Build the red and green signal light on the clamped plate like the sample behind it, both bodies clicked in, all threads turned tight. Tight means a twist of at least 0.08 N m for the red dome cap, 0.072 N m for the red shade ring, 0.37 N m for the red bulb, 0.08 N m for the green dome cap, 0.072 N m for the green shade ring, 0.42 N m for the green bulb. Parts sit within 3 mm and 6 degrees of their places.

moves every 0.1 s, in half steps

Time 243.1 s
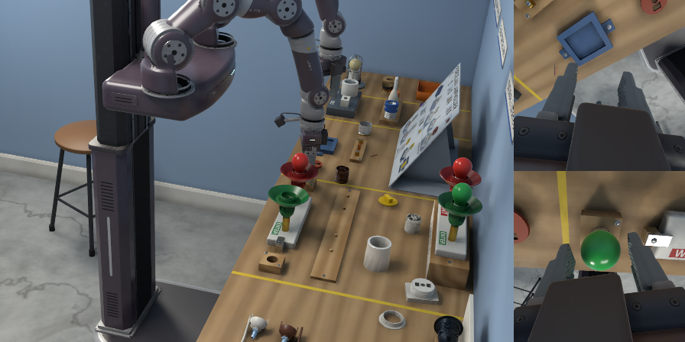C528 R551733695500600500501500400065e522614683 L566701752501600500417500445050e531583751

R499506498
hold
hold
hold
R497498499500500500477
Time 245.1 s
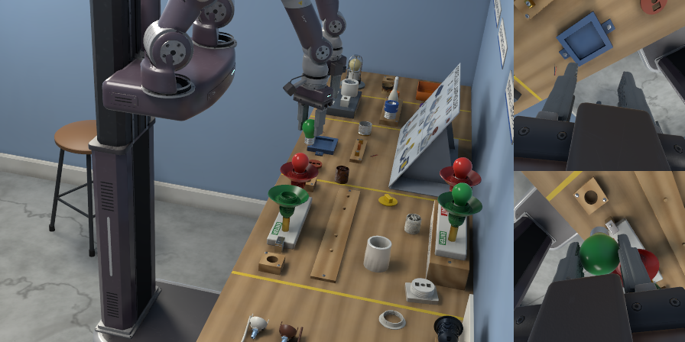C528 R549697687501600500581499442043e509585674 L566701752500600500417500445050e532584751

R475432419499420503500
R473452408499426503500
R472470399498430501500
R468488394498432501500
R468500394499434503500
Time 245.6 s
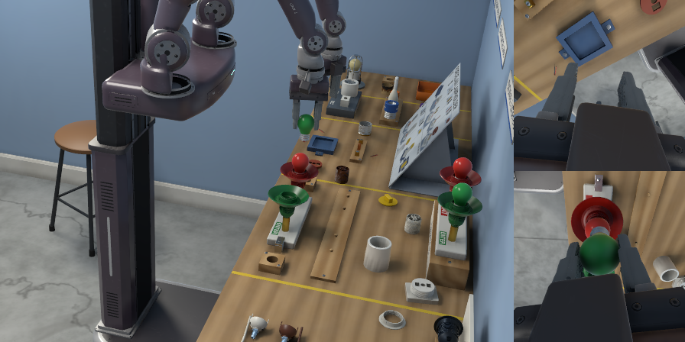C528 R544686663501600501600499504043e500575660 L566701751500600500417500445050e532584751

R468508394499434503500
R469514396498434501500
R469524398498436501500
R472536404498434501500
R475556419498428501500
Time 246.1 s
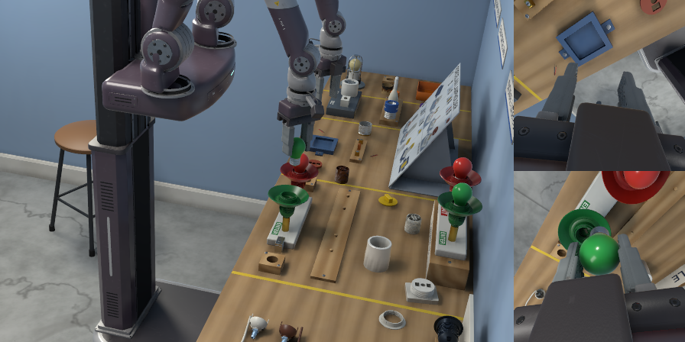C528 R537692636500600501580499560043e500577646 L566701751501600500417500445050e532584751

R479570440498428501500
R487550466499452498500
R494520490499480498500
hold
hold
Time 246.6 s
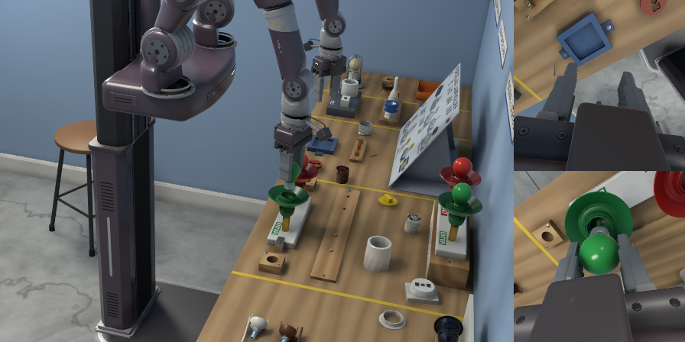C528 R534702628501600500555499584043e504583640 L566701751501600500417500445050e531583751

hold
hold
R499508498
R499518496
R497532499
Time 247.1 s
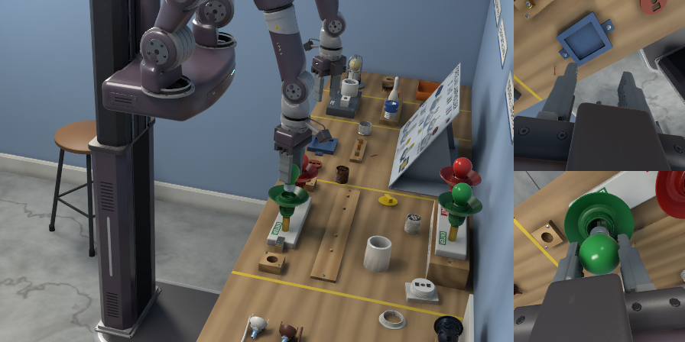C528 R535704628501600500555500584043e505584639 L566701751501600500417500445050e531584751

R498538501
R498528501
R497512499
R497502499
hold
